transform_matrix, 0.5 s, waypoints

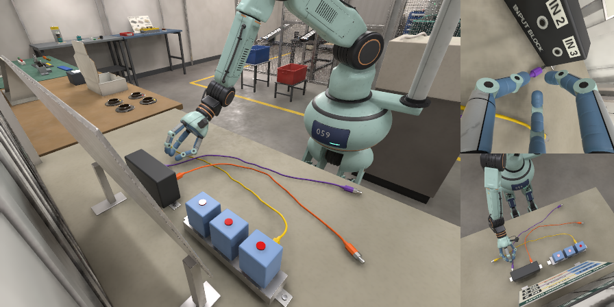R 606 -272 42, 83 -4 -55, 23 -88 41, 25, tips 0 -20 147, 18 10 147, -18 10 146. Base. Camera 914 287 432, -59 -59 -55, -69 72 -4
matrix: 0.503 0.227 0.834 0.606 0.468 -0.883 -0.042 -0.272 0.727 0.412 -0.550 0.042; gripper: 0.025; thumb: 0.000 -0.020 0.147; index: 0.018 0.010 0.147; middle: -0.018 0.010 0.146
base: 0.000 0.000 0.000

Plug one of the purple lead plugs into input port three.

matrix: 0.612 -0.034 0.790 0.643 0.308 -0.910 -0.278 -0.279 0.728 0.414 -0.547 0.020
